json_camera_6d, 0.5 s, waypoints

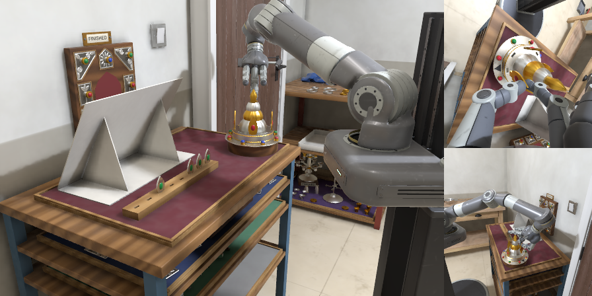R 119 -187 1430, -3 98 -17, -8 -17 -98, 0, tips 0 3 168, 30 126 155, 0 22 180, -30 127 155. Base. Camera 486, 0 -94 -34
{"arm": {"position": [0.119, -0.187, 1.430], "rotation": [0.997, 0.019, -0.079, -0.075, -0.174, -0.982], "gripper": 0.000, "thumb": [0.000, 0.003, 0.168], "index": [0.030, 0.126, 0.155], "middle": [0.000, 0.022, 0.180], "ring": [-0.030, 0.127, 0.155]}, "base": [0.000, 0.000, 0.000]}

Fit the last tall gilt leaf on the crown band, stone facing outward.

{"arm": {"position": [0.118, -0.173, 1.434], "rotation": [0.997, 0.023, -0.074, -0.070, -0.162, -0.984], "gripper": 0.000, "thumb": [0.000, 0.011, 0.164], "index": [0.030, 0.126, 0.155], "middle": [0.000, 0.005, 0.173], "ring": [-0.030, 0.127, 0.155]}, "base": [0.000, 0.000, 0.000]}
